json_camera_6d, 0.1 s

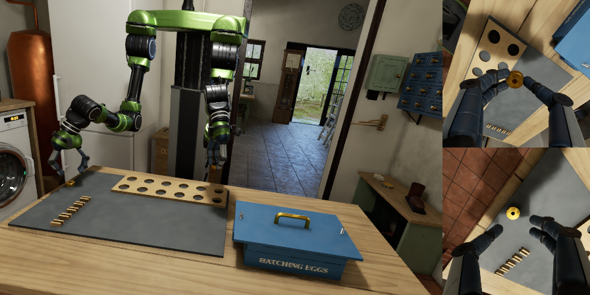R -548 82 891, -9 94 34, 76 -16 63, 44, tips 0 -31 145, 12 30 147, -12 29 146. L -17 57 850, -12 94 32, 39 34 -85, 21, tips 0 19 144, 12 -19 146, -12 -19 146. Base. Camera 501, 12 -94 -32
{"right": {"position": [-0.548, 0.082, 0.891], "rotation": [-0.646, -0.313, 0.696, 0.758, -0.155, 0.634], "gripper": 0.044, "thumb": [0.000, -0.031, 0.145], "index": [0.012, 0.030, 0.147], "middle": [-0.012, 0.029, 0.146]}, "left": {"position": [-0.017, 0.057, 0.850], "rotation": [0.911, -0.023, 0.412, 0.395, 0.341, -0.853], "gripper": 0.021, "thumb": [0.000, 0.019, 0.144], "index": [0.012, -0.019, 0.146], "middle": [-0.012, -0.019, 0.146]}, "base": [0.000, 0.000, 0.000]}

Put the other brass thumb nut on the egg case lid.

{"right": {"position": [-0.551, 0.086, 0.893], "rotation": [-0.646, -0.313, 0.696, 0.758, -0.155, 0.634], "gripper": 0.044, "thumb": [0.000, -0.032, 0.145], "index": [0.012, 0.030, 0.147], "middle": [-0.012, 0.029, 0.146]}, "left": {"position": [-0.017, 0.056, 0.850], "rotation": [0.911, -0.023, 0.412, 0.395, 0.341, -0.853], "gripper": 0.006, "thumb": [0.000, 0.007, 0.140], "index": [0.012, -0.007, 0.142], "middle": [-0.012, -0.009, 0.143]}, "base": [0.000, 0.000, 0.000]}
